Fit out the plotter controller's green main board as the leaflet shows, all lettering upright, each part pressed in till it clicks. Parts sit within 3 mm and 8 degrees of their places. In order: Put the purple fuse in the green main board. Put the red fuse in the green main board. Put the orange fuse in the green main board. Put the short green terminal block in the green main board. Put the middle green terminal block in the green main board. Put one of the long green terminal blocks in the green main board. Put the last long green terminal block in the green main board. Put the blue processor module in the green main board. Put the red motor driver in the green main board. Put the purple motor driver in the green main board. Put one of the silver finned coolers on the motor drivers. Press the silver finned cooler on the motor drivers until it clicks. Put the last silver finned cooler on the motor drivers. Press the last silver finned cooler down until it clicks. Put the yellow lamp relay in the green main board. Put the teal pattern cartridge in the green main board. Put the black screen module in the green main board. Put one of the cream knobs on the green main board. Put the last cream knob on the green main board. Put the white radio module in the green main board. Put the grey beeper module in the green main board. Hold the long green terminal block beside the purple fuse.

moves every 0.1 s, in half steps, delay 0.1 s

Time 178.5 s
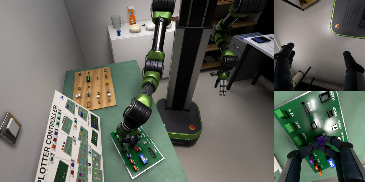C544 R485673344511599508597488520000t500493641i512518648m488499641e518624427 L641699457495593464513537592126t500575645i512426647m488426647e654625545

Ri500462477m500502502
hold
R500498502500500498500
R498500500504504491500
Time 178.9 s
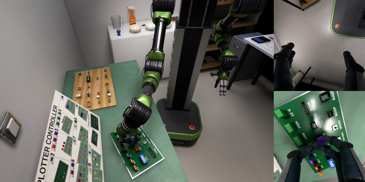C544 R485674344511599508597488520000t500493641i512518647m488499641e518625427 L641699457495593464513537592126t500575645i512426647m488426647e654625545

R495504497507506484500i500461476m500503502
R495504497507506486500
R498504498
Rt500520490i500461475m500504503
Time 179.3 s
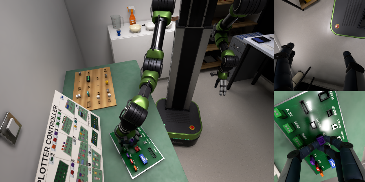C544 R484674344517598511597481517000t500493641i512518647m488499641e516621424 L641699457495593464513537592126t500575645i512426647m488426647e654625545

R500500502
hold
hold
hold
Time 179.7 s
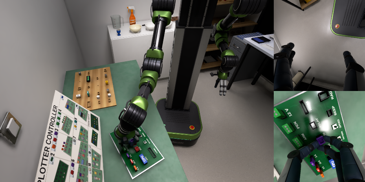C544 R484675344518598511597480516000t500492642i512518647m488499642e515620424 L641699457495593464513537592126t500575645i512426647m488426647e654625545

R502500502
R502500502500502500500m500505503
R503504504
R503508504
R500508502
R500508502i500461474m500506503
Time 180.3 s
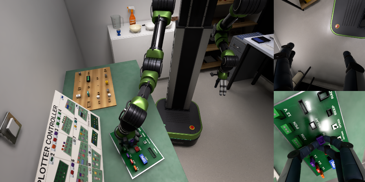C544 R485675344518598511597480515000t500492642i512518647m488499642e515620424 L641699457495593464513537592126t500575645i512426647m488426647e654625545

hold
Rt500520489i500462476m500507504
hold
hold
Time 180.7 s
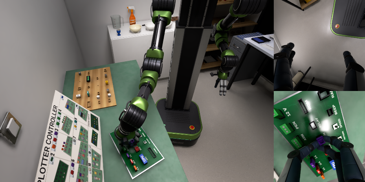C544 R485676344518598511597480515000t500492642i512518647m488500642e515620423 L641699457495593464513537592126t500575645i512426647m488426647e654625545

R501504504
R501508504497500496500
R499514504497502495500
R499518504496502493500
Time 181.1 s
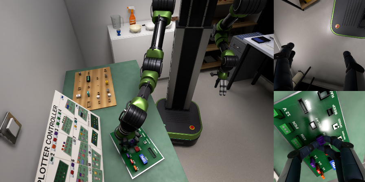C544 R485676344519598511597480515000t500492642i512518647m488500643e515620424 L641699457495593464513537592126t500575645i512426647m488426647e654625545

R499522504496502493500
R497524505496502493500
R499524504496502493500t500519490i500463478
R499524504
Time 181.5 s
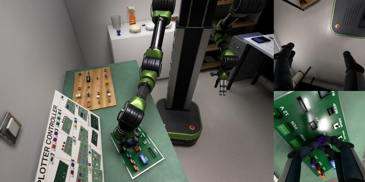C544 R484677344522597508596477515000t500493642i512518646m488500643e514620424 L642699457495593464513537592126t500575645i512426647m488426647e654625545

Rt500521486i500470487m500489492
R498502498500500500500
hold
R500500500
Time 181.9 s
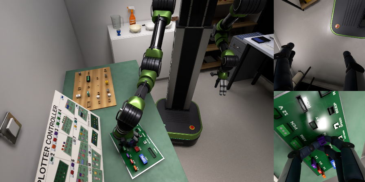C544 R484677344524597507596475515000t500495640i512520647m488500641e513620424 L642699457495593464513537592126t500575645i512426647m488426647e654625545

R500500500500500500500t500519489i500467486
hold
hold
R500502500
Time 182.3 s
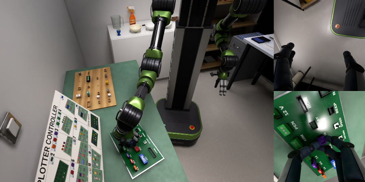C544 R484677344524597507596475514000t500495640i512520648m488500641e513620424 L641699457495593464513537592126t500575645i512426647m488426647e654625545

R500508500
R500512500
R500518500
R500522500
R500526500
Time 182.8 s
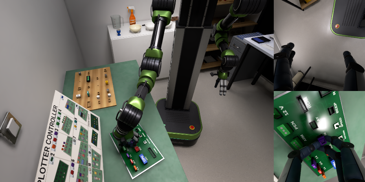C544 R484677344524597507596475514000t500495640i512520648m488500641e513620424 L642699457495593464513537592126t500575645i512426647m488426647e654625545

R500530500
R500534500
R500538500
R497504496500500500500
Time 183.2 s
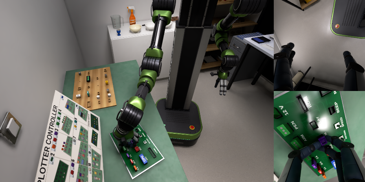C544 R484678343523597506596477514000t500497639i512521648m488500641e513620424 L642699458495593463513537592126t500575645i512426647m488426647e654625545

R500504498502500498500
hold
hold
hold
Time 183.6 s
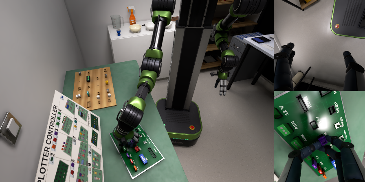C544 R484678343523597506596477514000t500497639i512521648m488500641e514621424 L641699457495593464513537592126t500575645i512426647m488426647e654625545

hold
R500504500502498498500
hold
hold
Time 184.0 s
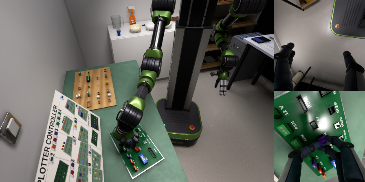C544 R484678343523597507596476514000t500497639i512521648m488500641e514621424 L641699457495593464513537592126t500575645i512426647m488426647e654625545

R502504500
R502502500
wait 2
R502498500
R502494500
R500490500
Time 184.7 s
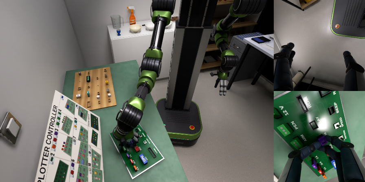C544 R484678343523597507596476514000t500496640i512521649m488500641e514620424 L641699457495593464513537592126t500575645i512426647m488426647e654625545

R500486500
hold
hold
hold
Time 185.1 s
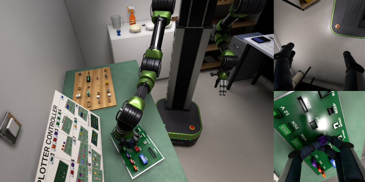C544 R484676343524597508596475514000t500496640i512521649m488500641e514620424 L641699457495593464513537592126t500575645i512426647m488426647e654625545

Rt500519489
hold
hold
R500480502
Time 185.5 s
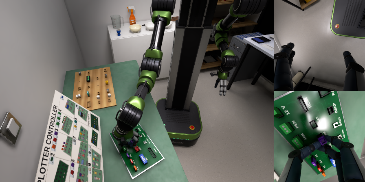C544 R484676343524597507596475515000t500496640i512521649m488500641e513620424 L641699457495593464513537592126t500575645i512426647m488426647e654625545

R499460506
R491434518
R479420539500500498500
R456426576
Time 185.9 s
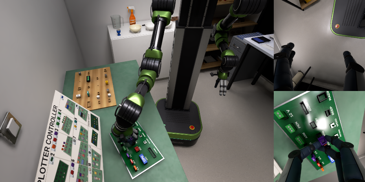C544 R483670344524597507596476515000t500496640i512521649m488500641e513621425 L641699457495593464513537592126t500575645i512426647m488426647e654625545

R435444611501502496500
R422478638
R417510645503502495500
R428548627
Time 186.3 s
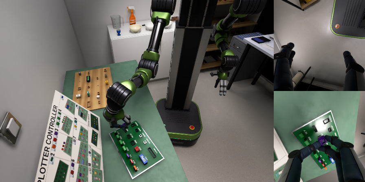C544 R473662361525597507596474514000t500496640i512521649m488500641e510628433 L641699457495593464513537592126t500575645i512426647m488426647e654625545

R446576597501500496500
R467588560502500498500
R484582534
R495560515
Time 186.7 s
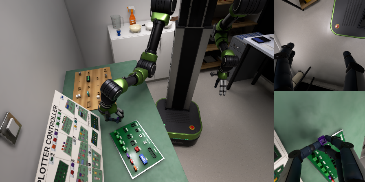C544 R464673376527596508595472513000t500496640i512521649m488500641e508636445 L641699457495593464513537592126t500575645i512426647m488426647e653625545

R499536506
hold
Rt500520488
R500500502
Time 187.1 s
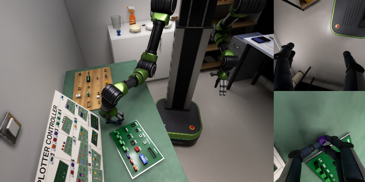C544 R464679377527596508595472513000t500496640i512521649m488500641e508638448 L641699457495593464513537592126t500575645i512426647m488426647e654625545

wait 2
R500500502500500502500
R500500502503502504500
R502504502503502505500
R502506502
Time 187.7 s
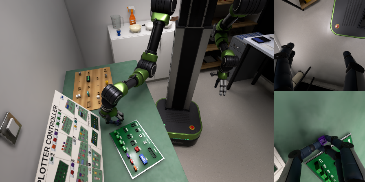C544 R464680377527596508595473513000t500496640i512521649m488500641e508638448 L641699457495593464513537592126t500575645i512426647m488426647e654625545

R502510502
R502512502
R500498502
hold
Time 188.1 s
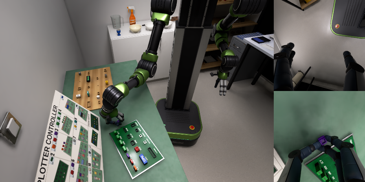C544 R464681377525596509596474512000t500496640i512521649m488500641e509638448 L641699457495593464513537592126t500575645i512426647m488426647e654625545

hold
hold
hold
hold
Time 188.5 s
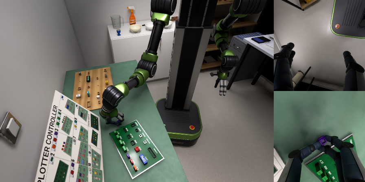C544 R464681377525596509596474512000t500496640i512521649m488500641e509638448 L641699457495593464513537592126t500575645i512426647m488426647e654625545

Rt500519488i500468486m500490495
R502498502t500509495i500484495m500495498
R502496502t500499500i500500501m500500501
R502496500t500498500i500501500m500501500
R503496495t500501500
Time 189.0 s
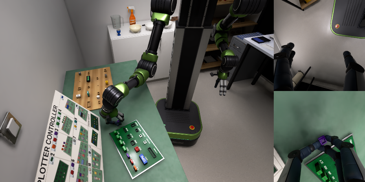C544 R464680377525596509596474512000t500495640i512523650m488501641e509638448 L641699457495593464513537592126t500575645i512426647m488426647e654625545

Rt500499500i500500499m500502500
Rt500498500i500502499m500504500
Rt500486503i500507498m500517504
Rt500484504i500506497m500520505
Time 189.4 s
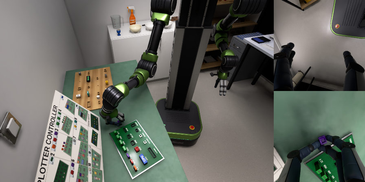C544 R464680376525596509596474512004t500493640i512525649m488503641e509638447 L641699457495593464513537592126t500575645i512426647m488426647e654625545

Rt500483504i500501498m500518504
Rt500483504i500497499m500511502
Rt500482504
Rt500482505m500503501
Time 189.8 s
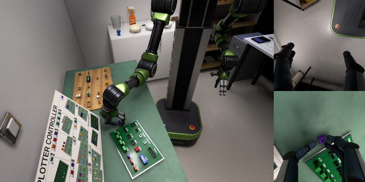C544 R464679376525597509596474512026t500482642i512527647m488523646e509638447 L642699457495593464513537592126t500575645i512426647m488426647e654625545

Rt500482505
Rt500482504i500499500
Rt500482504
Rt500482504
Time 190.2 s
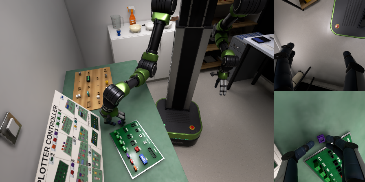C544 R464678376524597508596475512031t500478644i512526647m488525647e509638447 L642699457495593464513537592126t500575645i512426647m488426647e654625545

Rt500481504
hold
R496506503t500481503
R496490503
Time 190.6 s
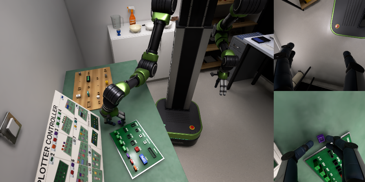C544 R464678376524597508596475512033t500475645i512525647m488525647e509638447 L642699457495593464513537592126t500575645i512426647m488426647e654625545

R499470506499494504500t500499501i500498500m500498500
R508452509493480518500t500518495i500489497m500489497
R517452511487470527500t500537486i500479493m500479493
R521470514482466534500t500540479i500473489m500473489
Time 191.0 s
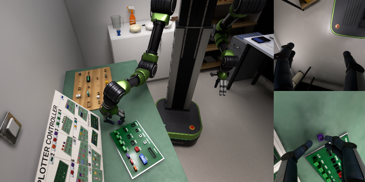C544 R464674376519598508596480518023t500479645i512519645m488519645e510639448 L641699457495593464513536592126t500575645i512426647m488426647e654625545

R519492514483472528500t500492503i500506502m500507502
R510508510489482518500m500515506
R505510503i500515506
hold
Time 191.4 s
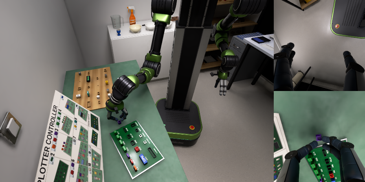C544 R466672378504600502594496533017t500483644i512517645m488517646e516644455 L642699457495593464513537592126t500575645i512426647m488426647e654625545

hold
R500500502
hold
hold
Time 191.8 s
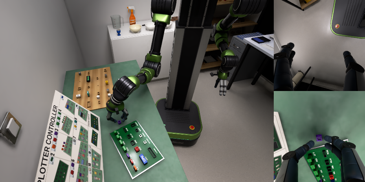C544 R466673378503600501594496534026t500478645i512521647m488521647e517645456 L641699457495593464513537592126t500575645i512426647m488426647e654625545

R500508502
R500520502
R500528502500498500500
R500528502
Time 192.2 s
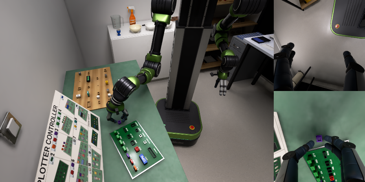C544 R466675378503600501594497534026t500478645i512521647m488521647e517645457 L641699457495593464513537592126t500575645i512426647m488426647e654625545

R500522502
R500514502
R502508502
hold
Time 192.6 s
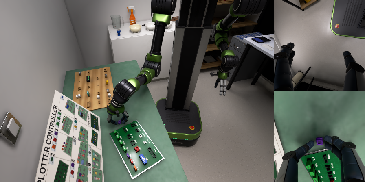C544 R466678378503600501594496534026t500478645i512521647m488521647e518645458 L641699457495593464513537592126t500575645i512426647m488426647e654625545

hold
R500500502
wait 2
Rt500504500i500495500m500495500
hold
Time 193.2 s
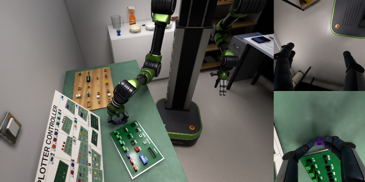C544 R466679378503600501594496534026t500478645i512521647m488521647e518646458 L641699457495593464513537592126t500575645i512426647m488426647e654625545

Rt500504500i500495500m500495500
Rt500504500i500495500m500495500
Rt500504500i500495500m500495500
Rt500499500i500494500m500494500
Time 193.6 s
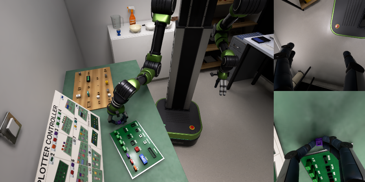C544 R466679378503600501594496534016t500483645i512515647m488515647e518646458 L641699457495593464513537592126t500575645i512426647m488426647e654625545

Rt500503499i500497499m500497499
Rt500509496i500494497m500494497
Rt500516493i500491495m500491495
Rt500516493m500490495
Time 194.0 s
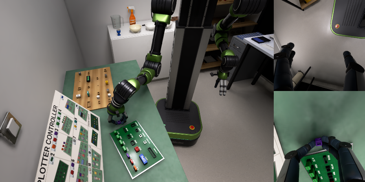C544 R466679378503600501594496534014t500483645i512513647m488514647e518646458 L641699457495593464513537592126t500575645i512426647m488426647e654625545

Rt500514495i500490496m500489496
Ri500489496
Rt500517493i500485494m500485494
Rt500518492m500484493
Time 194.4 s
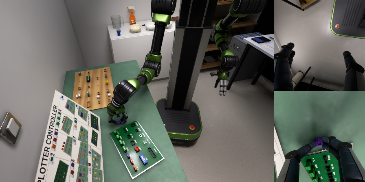C544 R466679378503600501594496534012t500485644i512514646m488514646e518646458 L641699457495593464513537592126t500575645i512426647m488426647e654625545

Ri500484494
Ri500482493m500490496
Rt500516493i500479491m500495499
hold
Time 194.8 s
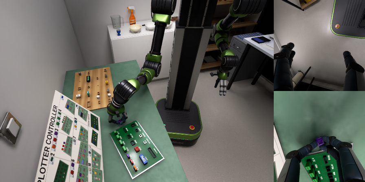C544 R466679378503600501594496534006t500488643i512515647m488506644e518646458 L641699457495593464513537592126t500575645i512426647m488426647e654625545

hold
hold
hold
R502494502
R502490502
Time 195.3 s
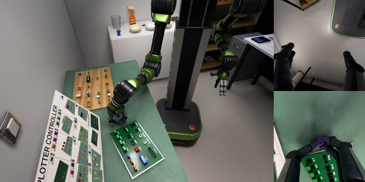C544 R466679378503600501594496534006t500488643i512515647m488507645e518646458 L641699457495593464513537592126t500575645i512426647m488426647e654625545

R502484502
R500480502
Rt500515493i500478489
R500490500
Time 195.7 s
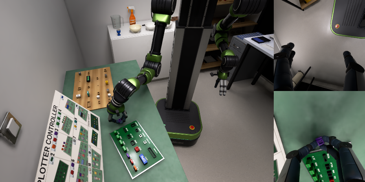C544 R466677378503600501594497534006t500488643i512515647m488507645e518645458 L641699457495593464513537592126t500575645i512426647m488426647e654625545

hold
hold
hold
R502480502t500518491i500475488m500492496
R502460500500502500500t500523488i500472485m500488494
